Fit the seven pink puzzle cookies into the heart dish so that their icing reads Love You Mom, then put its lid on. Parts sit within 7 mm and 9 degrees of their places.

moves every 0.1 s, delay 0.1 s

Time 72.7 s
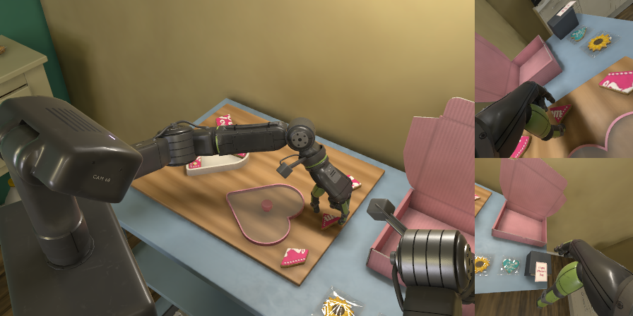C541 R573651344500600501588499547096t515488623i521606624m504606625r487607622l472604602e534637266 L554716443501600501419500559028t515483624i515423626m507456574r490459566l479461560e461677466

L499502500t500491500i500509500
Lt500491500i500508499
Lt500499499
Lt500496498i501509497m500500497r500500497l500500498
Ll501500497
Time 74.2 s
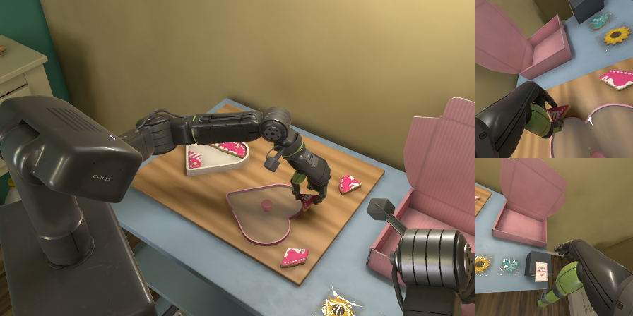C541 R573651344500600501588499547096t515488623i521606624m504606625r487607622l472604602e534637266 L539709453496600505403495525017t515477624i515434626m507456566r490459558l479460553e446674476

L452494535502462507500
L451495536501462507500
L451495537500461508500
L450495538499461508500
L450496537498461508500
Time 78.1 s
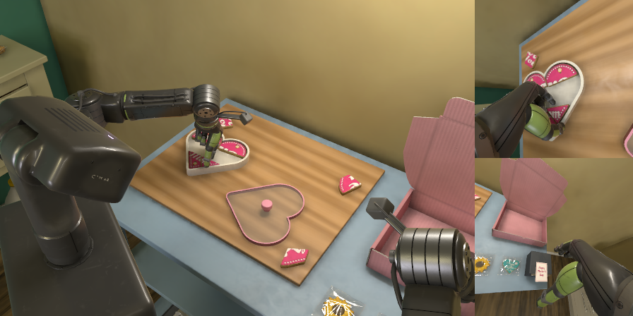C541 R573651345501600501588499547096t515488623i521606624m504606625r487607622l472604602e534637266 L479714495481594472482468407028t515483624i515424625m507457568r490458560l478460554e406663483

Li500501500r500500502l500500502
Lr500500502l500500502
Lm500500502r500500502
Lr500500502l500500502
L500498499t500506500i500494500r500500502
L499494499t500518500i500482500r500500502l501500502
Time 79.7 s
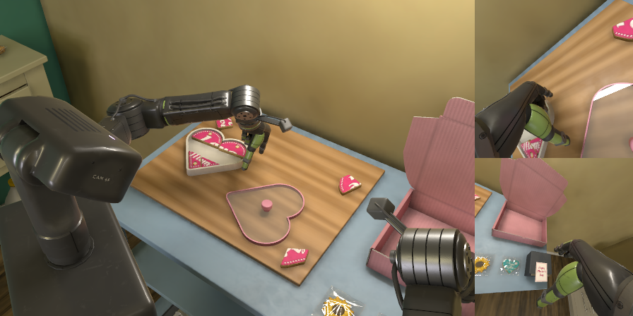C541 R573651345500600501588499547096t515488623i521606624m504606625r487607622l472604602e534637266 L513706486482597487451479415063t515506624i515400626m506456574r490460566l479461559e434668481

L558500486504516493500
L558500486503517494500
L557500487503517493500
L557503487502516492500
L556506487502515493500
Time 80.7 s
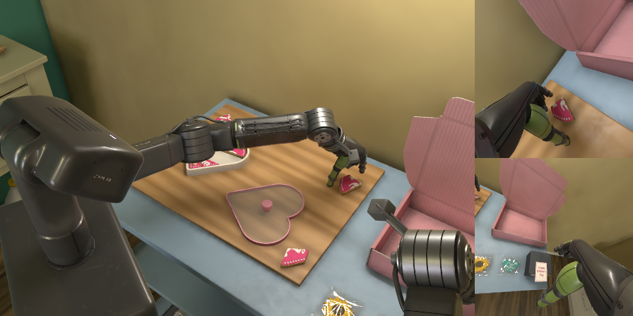C541 R573651344500600501588499547096t515488623i521606624m504606625r487607622l472604602e534637266 L571711473499600501412499453063t515506624i515400626m506456574r490460566l479461559e472668460

hold
L498500501500500499500
L499499501
hold
hold
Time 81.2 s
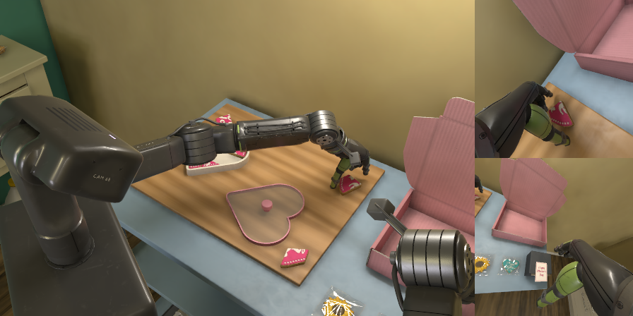C541 R573651344501600501588499547096t515488623i521606624m504606625r487607622l472604602e534637266 L572712473500600501411501455063t515506624i515400626m506456574r490460566l479461559e473669459

hold
L498499500
L498503500t500488500i500509500
L498510500
L498512500t500489500i500509499
L498508500t500490499i500508499
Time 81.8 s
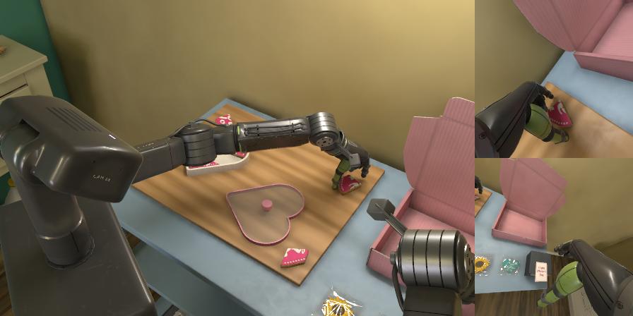C541 R573651344500600501588499547096t515488623i521606624m504606625r487607622l472604602e534637266 L572714472500600501411501455050t515497625i515408626m506456574r490460566l479461559e473670458

L498504500t500490500i500510500
Lt500495500i500505500
Lt500501500i500501500
Lt501496500i501505500m500500499r500500499
Lt500493500i501508500m500500497r500500497l500500497
hold
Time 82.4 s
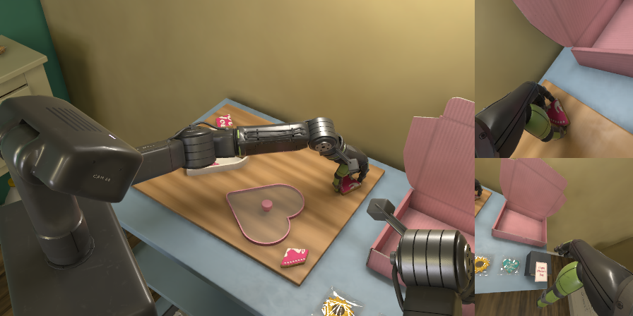C541 R573651344500600501588499547096t515488623i521606624m504606625r487607622l472604602e534637266 L572717472501600501411501455038t515489624i515416625m506456574r490460565l479461559e473671458

L499497500t500492500m500500497r500500497
L499493500i500507500m500500497r500500497l501499498
L495489502500497500500m500500497l501499498e498493504
L487486505500492501500t501493499m500500497r500500497l501499498
L477484509499485501500m500500497r500499497l500500498
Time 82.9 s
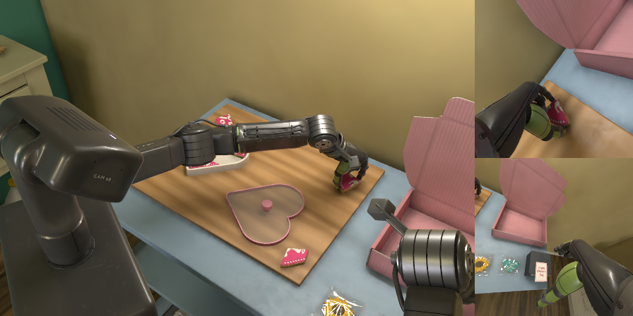C541 R573651344500600501588499547096t515488623i521606624m504606625r487607622l472604602e534637266 L571714473500600501413501451036t515488625i515417626m506456569r490460561l479460555e473670459

L466483512498476502500
L456485516497469502500m500500497l500499498
L450488518497464502500
L447492520496462502500t500494500m500499498r500499499
L447494520496462502500
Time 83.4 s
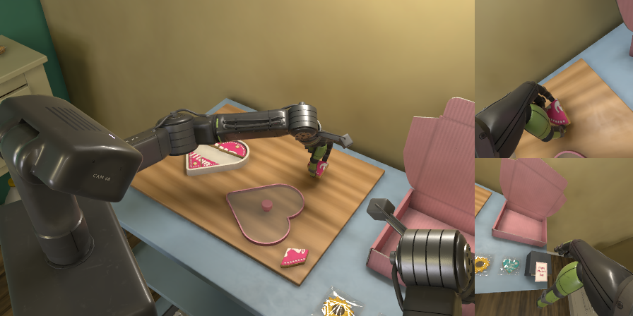C541 R573651344500600501588499547096t515488623i521606624m504606625r487607622l472604602e534637266 L550707481499600496450496414036t516488624i515417626m506456565r490459558l479459552e462669468

L446495519496462502500e481500512
L446495519496462501500e480500512
L446495519495461500500e479501511
L446495519495461500500e475490514
L446496519496462499500e472482516
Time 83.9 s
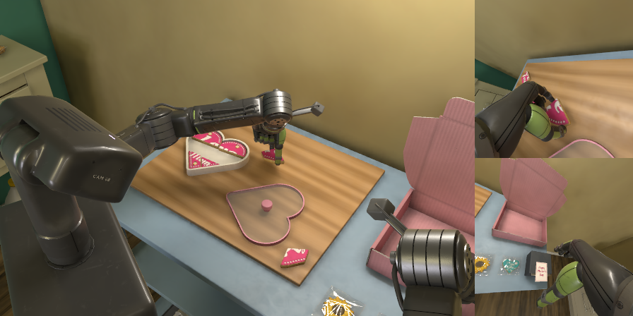C541 R573651344500600501588499547096t515488623i521606624m504606625r487607622l472604602e534637266 L521705491506599488520488403037t515488624i515417626m506455564r490458557l479458552e449670476

L446498519496462499500e467477516
L450503517496464498500e469480513
L457507514497469498500e471488509
L467508510498477499500e479495505
L480506506499486500500e487499502
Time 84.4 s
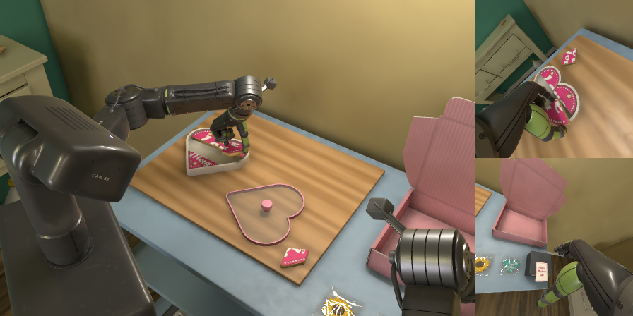C541 R573651345500600501588499547096t515488623i521606624m504606625r487607622l472604602e534637266 L495707501517598490574481436037t515488624i515417626m506455564r490458557l479458552e431661483

L490504502499493500500e495499501
L496502501
hold
hold
hold
L500504498500501500500
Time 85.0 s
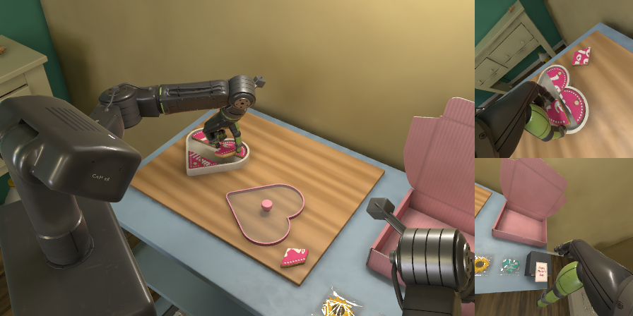C541 R573651345500600501588499547096t515488623i521606624m504606625r487607622l472604602e534637266 L492709502518598491580480443037t515488624i515417626m506455564r490458557l479458552e428661484

L501508497500502501500t499493499e502498500
L500509498e502497500
L499507499e501499500
L499506499
L499503500
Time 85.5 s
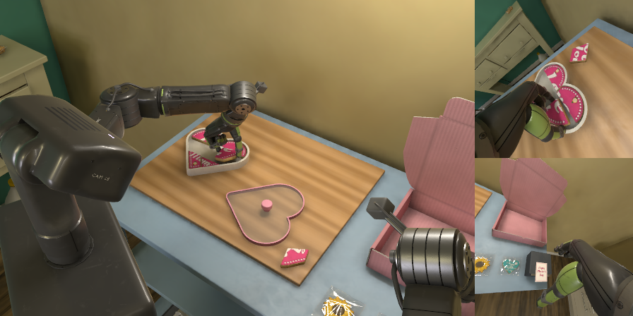C541 R573651345501600501588499547096t515488623i521606624m504606625r487607622l472604602e534637266 L492712502517598490579481442037t514488624i515417626m506455564r490458557l479458552e428660484

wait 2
L499499499
hold
Lt501495500i501505500
L499500500t500498500i500502500
Lt500501500i500499500
L500500499t500503500i500497500
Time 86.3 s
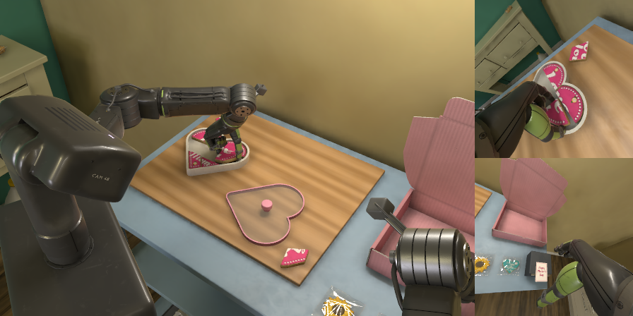C541 R573651345501600501588499547096t515488623i521606624m504606625r487607622l472604602e534637266 L492714502517598490579480442037t515488624i515417626m506455564r490458557l479458552e428660484

L501499498t500505500i500495500
L503499496t500507500i500495500m500501504r500500503l500500502
L504498496m500500506r500501504l500500503
L504498496m500500506l500502505
L503499496m500500506l500501503
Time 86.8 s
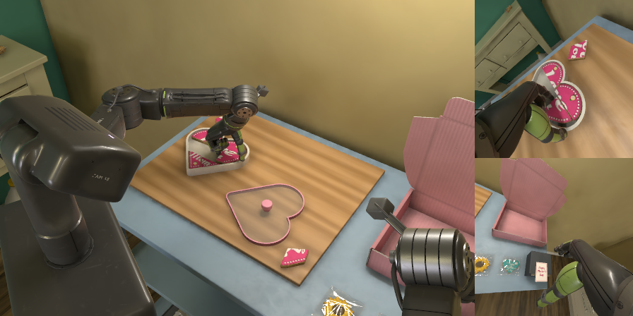C541 R573651345501600501588499547096t515488623i521606624m504606625r487607622l472604602e534637266 L493714501517598490579481442047t514495624i515411626m506456567r490459560l478458554e429661484

L502499497r500500502
Lm500501503l500500502
Lr500500502
Lm500500501r500500502
Lr500500502
Lr500500502l500501501
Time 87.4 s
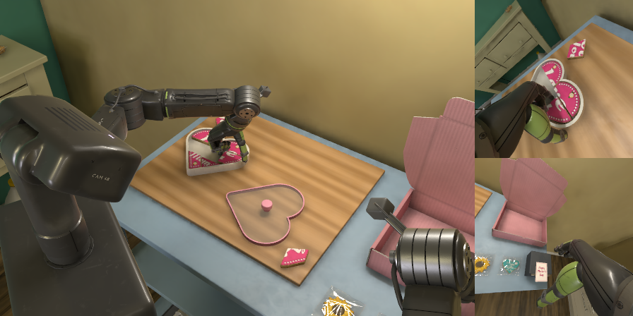C541 R573651345501600501588499547096t515488623i521606624m504606625r487607622l472604602e534637266 L494714500517598490579480442048t514496624i515411626m506457574r490459564l478460558e430661483

hold
L498499500l501501501
hold
hold
hold
L499494500t500501500i500498500
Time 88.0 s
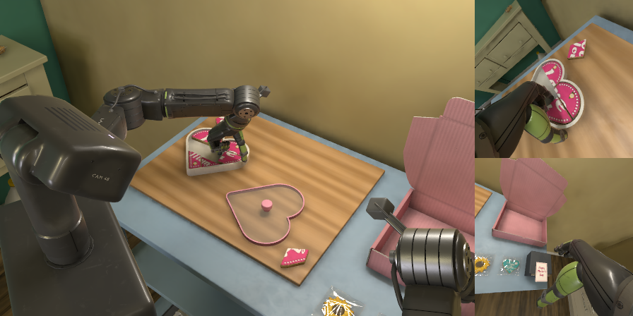C541 R573651345501600501588499547096t515488623i521606624m504606625r487607622l472604602e534637266 L494714500517598490579480442048t514496624i515411626m506456574r490459566l479461559e430661484

L500489498e501490501
L503487491500503500500e504487501
L507488481501506501500t501500500e507486500
L513488468501510502500e516485498
L519488458501513502500e521479497
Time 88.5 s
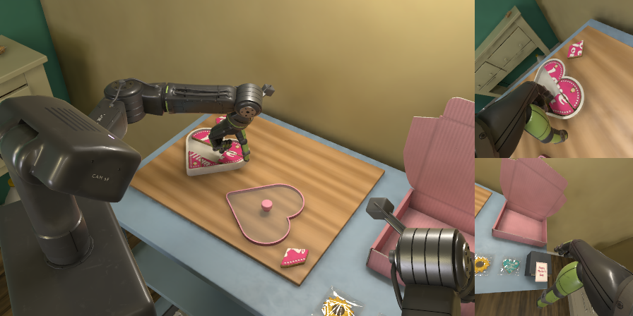C541 R573651345501600501588499547096t515488623i521606624m504606625r487607622l472604602e534637266 L496709494515598490575482437049t515497624i515409626m506456574r490459566l479461559e431656484

Re501502501 L522492452502516502500e528475493
L523495447503518503500e534473489
L524497445503518502500e538468484
L523499446502517502500e540473480
L523499446502517502500e540482477
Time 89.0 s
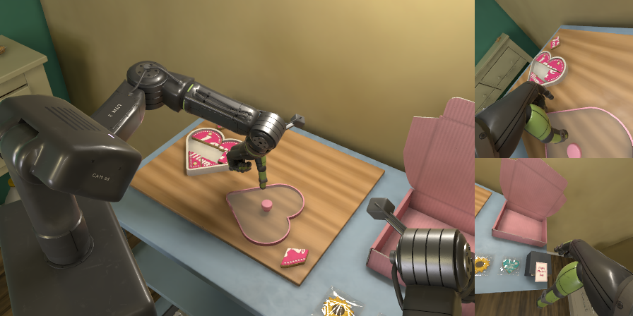C541 R573651345500600501588499547096t515488623i521606624m504606625r487607622l472604602e534637266 L509706466508599491552488415049t515497624i515409626m506456574r490459566l479461559e447642479

L523500446503518502500e540483473
L523500447503518502500e540489470
L523500446503518501500e538494468
L522502446503518501500
L522504448503517501500
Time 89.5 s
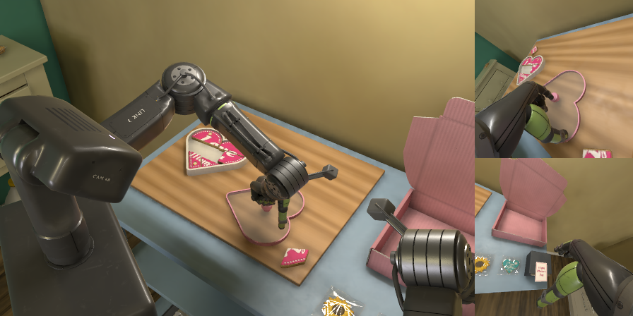C541 R573651344500600501588499547096t515488623i521606624m504606625r487607622l472604602e534638266 L522707436502600496520495402049t515497624i515409626m506456574r490459566l479461559e469634463

L519508455502515500500
L515511464502513500500
L509510476501508499500
L504507487500504499500
L501503495500502500500
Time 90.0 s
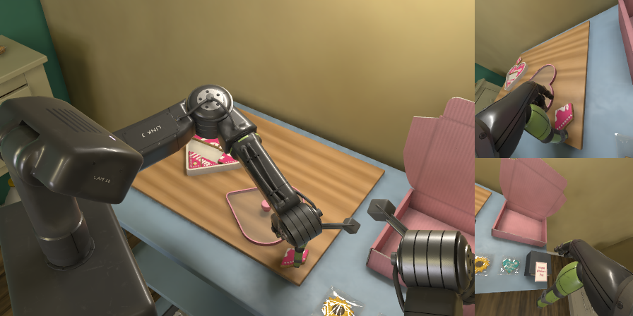C541 R573651344500600501588499547096t515488623i521606624m504606625r487607622l472604602e534638266 L530712416500600500498500400049t515497624i515409626m506456574r490459566l479461559e484638447

hold
hold
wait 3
L498499502
Le500496499
hold
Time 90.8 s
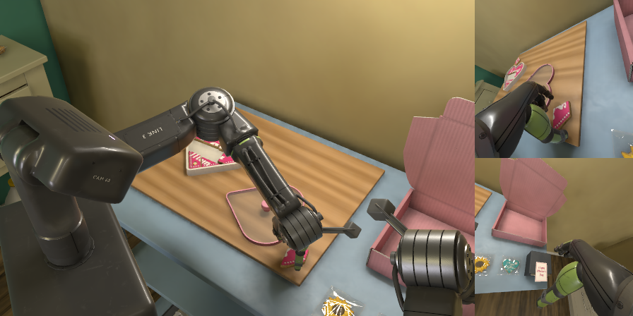C541 R573651344500600501588499547096t515488623i521606624m504606625r487607622l472604602e534638266 L531713415500600500497500400049t515497624i515409626m506456574r490459566l479461559e484639446

hold
L499499500
L499503500t500487500i501510500
L498510500
L498512501t499488500i500510500
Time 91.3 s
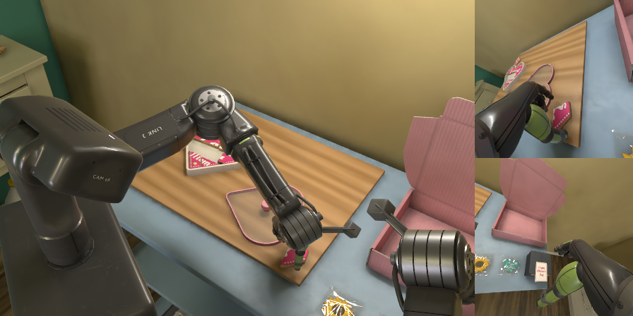C541 R573651344500600501588499547096t515488623i521606624m504606625r487607622l472604602e534637266 L531713415500600500497500400046t515495624i515411626m506456574r490459566l479461559e485638446

L498509501t500490500i500511500
L498504500t500491500i500512500
Lt500499500i500503500
L499499500t500495499i500506499m500500497r500500498l500500498
L499499500500501500500r500500497
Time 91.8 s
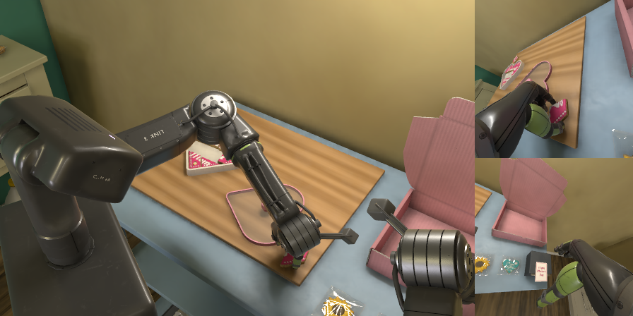C541 R573651344500600501588499547096t515488623i521606624m504606625r487607622l472604602e534637266 L530718415500600500497500400025t515481625i515425626m506456574r490459566l479461559e485641446

Lt501492499i501508499m500500497l501500497
Li501508499m500500497r500500497
L499497501m500500497r500500497l501500497
L499494501m500500497
L496488505500502500500t500492499m500500497r500500497l500500498
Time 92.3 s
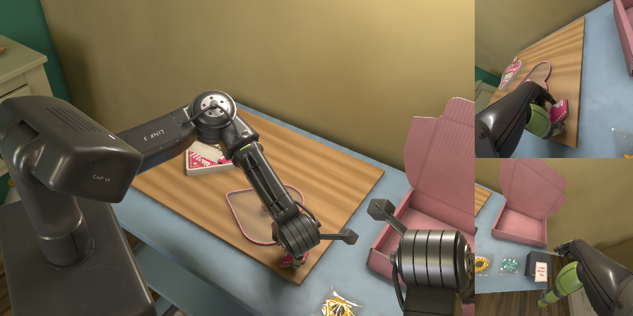C541 R573651344500600501588499547096t515488623i521606624m504606625r487607622l472604602e534637266 L530718415500600500496500400024t515480624i515426626m506456570r490459562l479461556e485640446

L490483514499506500500
L483481526498512500500m500500497r499499498l500499499
L477480538497518500500e460480543
L471482546496523501500e446481549
L467487551496526502500m500499499r500499499l500499499e434489550
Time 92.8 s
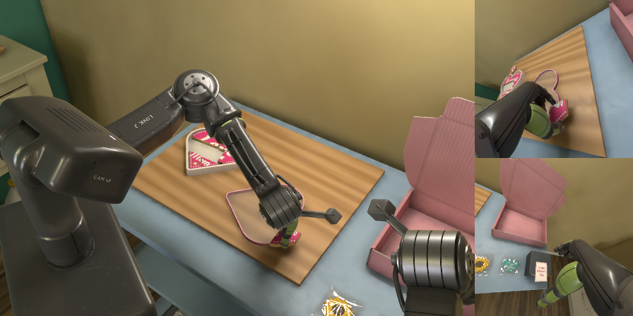C541 R573651344500600501588499547096t515488623i521606624m504606625r487607622l472604602e534637266 L524709426499600497478497402024t515480624i515426626m506456565r490459559l479460553e473633459

L467492552496526502500e426496545
L468495552497526502500e422505537
L468496550497526503500e421510528
L470496547497524503500e428513517
L473496544498522502500e436514509
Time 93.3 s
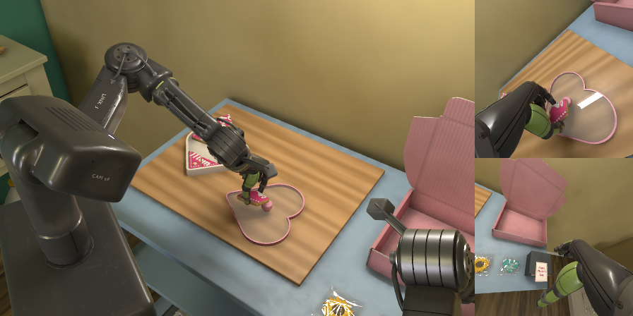C541 R573651344500600501588499547096t515488623i521606624m504606625r487607622l472604602e534638266 L507705454492599492434489425024t515480624i515426626m506455564r490458558l479459553e432632482

L475497541499521502500
L476496539499520503500
L476496537499519503500
L477496536500519503500
L477497535500520503500
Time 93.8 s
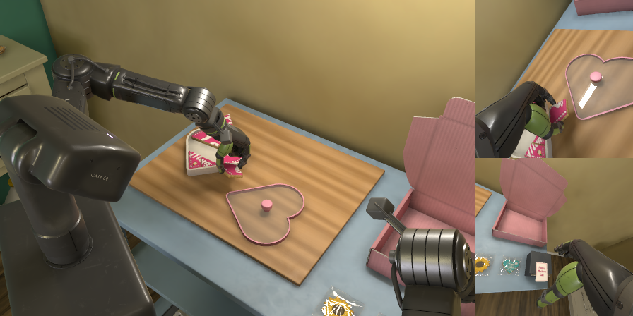C541 R573651345500600501588499547096t515488623i521606624m504606625r487607622l472604602e534638266 L493703477485599494412483456024t515480624i515426626m506455564r490458558l479459553e403640483

L477497535500520503500
L476497537500520503500
L476498537500520503500
L476502538501520504500
L477507536501519503500
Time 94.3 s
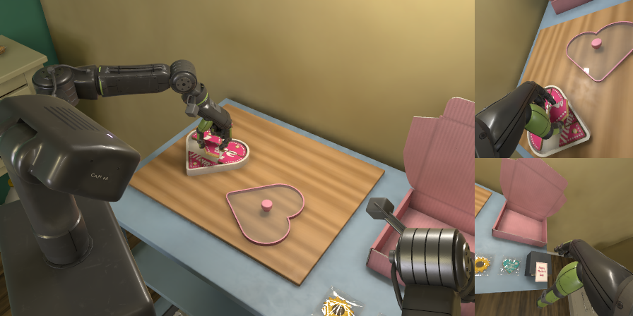C541 R573651345500600501588499547096t515488623i521606624m504606625r487607622l472604602e534638266 L480702498477597500403478491024t515480624i515426626m506455564r490458558l479459553e393645482

L480511531501518503500
L484513523501514502500
L490510514501508501500e504497500
L494506507501504501500
hold
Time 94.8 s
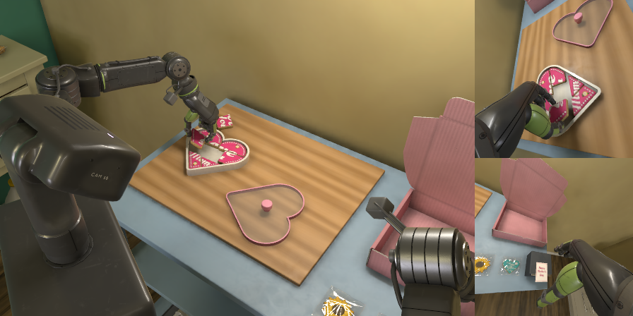C541 R573651345501600500588499547096t515488623i521606624m504606625r487607622l472604602e534638266 L470708514474596508405473517024t515480624i515426626m506455564r490458558l479459553e395646482

hold
L500499498
Lt502492499
L499501499501500499500
L499505498501498498500
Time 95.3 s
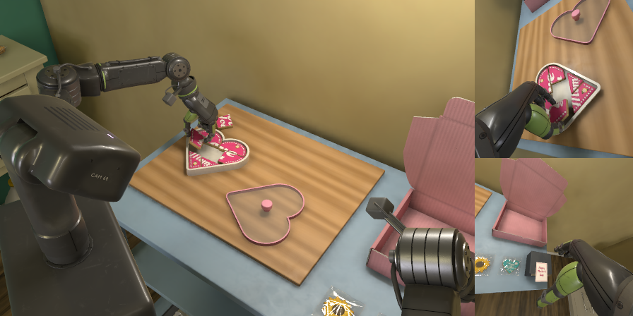C541 R573651345501600501588499547096t515488623i521606624m504606625r487607622l472604602e534638266 L470709515473596509406472518024t515480624i515426626m506455564r490458558l479459553e395645482

L498507498501497498500
L498508499
L499506499
L500504499
hold
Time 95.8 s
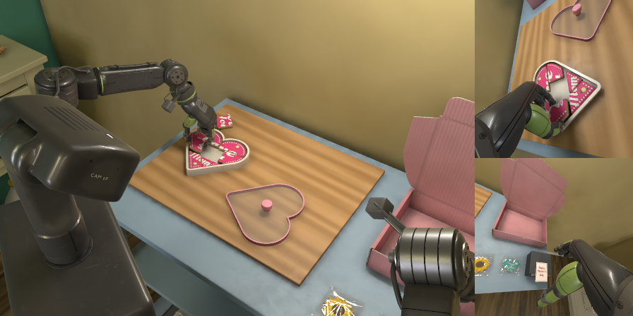C541 R573651345501600501588499547096t515488623i521606624m504606625r487607622l472604602e534638266 L469713515475596509405474515024t516480624i515426626m506455564r490458558l479459553e393647482

hold
hold
Lt499493499
hold
L500498498
hold
